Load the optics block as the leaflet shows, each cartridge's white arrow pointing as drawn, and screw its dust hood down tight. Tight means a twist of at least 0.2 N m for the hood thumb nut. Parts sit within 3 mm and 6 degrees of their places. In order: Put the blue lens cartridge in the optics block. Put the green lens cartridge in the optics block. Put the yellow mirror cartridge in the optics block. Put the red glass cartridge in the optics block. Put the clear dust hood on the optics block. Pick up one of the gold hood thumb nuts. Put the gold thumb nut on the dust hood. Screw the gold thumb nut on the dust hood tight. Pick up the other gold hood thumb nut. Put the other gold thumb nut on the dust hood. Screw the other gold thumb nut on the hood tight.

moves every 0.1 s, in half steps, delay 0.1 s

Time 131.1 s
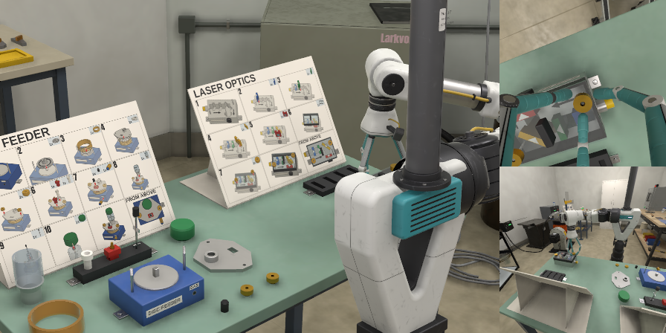C524 R576707681500600500400500508034t500477700i520512700m480512700e663652657

R499496498500358500500
R499498498500358500500
R499498498500358500500
R500498496500358500500
R500496496500360500500e507494496
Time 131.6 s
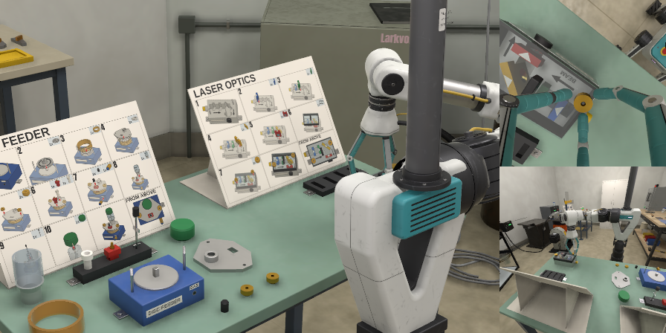C524 R576707681500600500447500415034t500477700i520512700m480512700e663653657

R500498496500360500500
R499496498500358500500
R499498498500358500500
R499496498500358500500
R498498497501358502500
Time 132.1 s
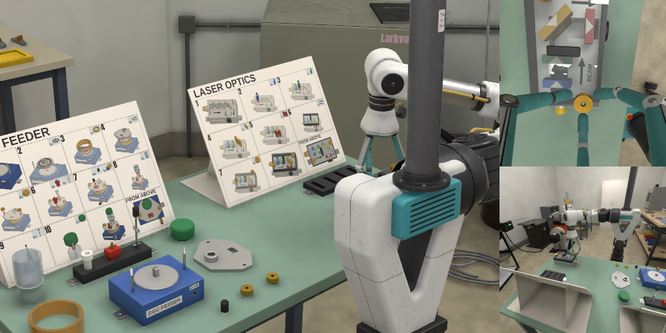C524 R576707681500600500541499409034t500477700i520512700m480512700e662653657

R498498497501364502500
R500498496500398500500
R501496497500436500500
R501496497500466500500
R499496498500480500500
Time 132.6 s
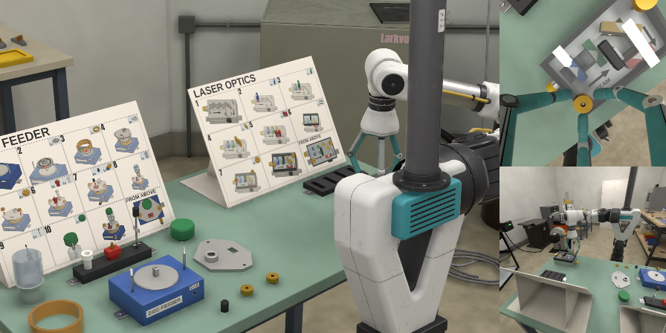C524 R576707681500600500588500453034t500477700i520512700m480512700e663653657

R498498497500484500500
R498498497500486500500
R498498497500486500500
R501498497500486500500
R501498497500486500500
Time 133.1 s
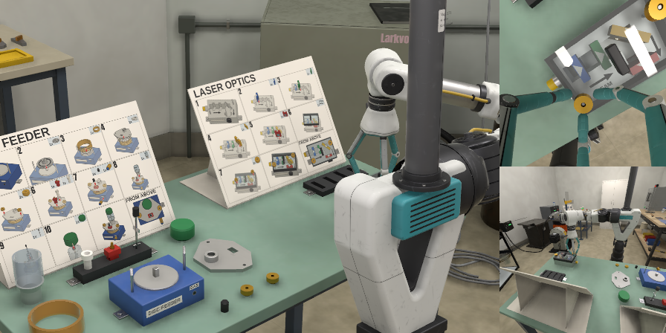C524 R576707681500600500593500463034t500477700i520512700m480512700e662653657

R501498497500486500500
R498496497500486500500
R498496497500486500500
R498496497500486500500
R499498498500486500500
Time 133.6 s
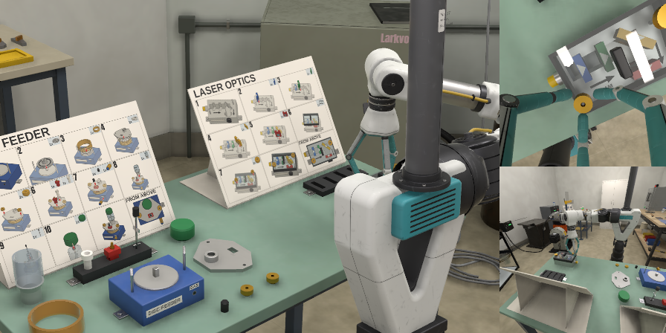C524 R576707681500600500596500473034t500477700i520512700m480512700e662653657

R501498497500486500500
R501498497500486500500
R496496497502486499500
R491494496502484499500e487532505
R491494496502484499500e481564506
